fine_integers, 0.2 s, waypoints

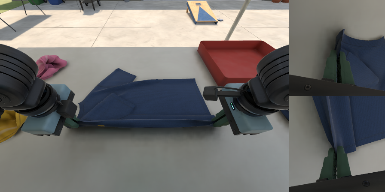R 401 -221 48, 15 1 -99, 99 1 15, 4. L 398 211 47, 14 0 -99, 99 1 14, 4. Base. Head 0 50. Camera 238 0 364, 64 0 -77, 0 -100 0
40061,-22077,4768,21305,21631,1624,400,39834,21129,4690,21392,21534,1514,382,0,0,0,5,8731

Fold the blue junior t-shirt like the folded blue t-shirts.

38112,-22068,3281,21718,22050,691,148,37903,21142,3261,21816,21981,643,237,25,7,0,-66,8724
